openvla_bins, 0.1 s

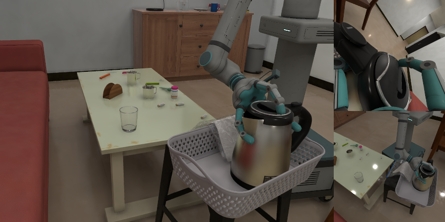R 302 27 758, 35 59 -73, -81 -20 -55, 127, tips 0 -93 179, 32 19 174, -75 49 180. Camera 988, 3 -92 -39

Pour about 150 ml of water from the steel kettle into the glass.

128 128 128 128 128 128 154 128 128 128 128 128 128 128 128 128
